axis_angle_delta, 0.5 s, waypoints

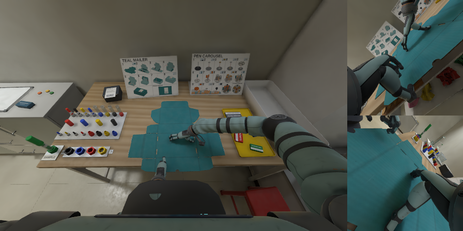R 410 -51 -3, 1 2 -100, 9 100 2, 81, tips 13 -32 89, 18 110 90, 3 112 90. L 248 51 19, 26 1 -96, -96 -2 -26, 31, tips 13 -9 91, 13 -69 91, 5 -37 62. Base. Head 0 49. Camera 84 -1 665, 62 0 -78, 0 -100 0

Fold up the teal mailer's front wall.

right position: -0.1 -0.1 -1.2; rotation: -0.92 0.37 0.12 0.9; thumb: -0.2 0.2 0.2; index: 0.0 0.0 0.0; middle: 0.0 -0.8 0.6
left position: 0.2 0.0 -1.1; rotation: -0.13 -0.99 0.00 4.0; gripper: 3.0; thumb: 0.0 0.0 0.0; index: 0.0 0.0 0.0; middle: 0.0 0.0 -0.1
base: 0.0 0.0 0.0
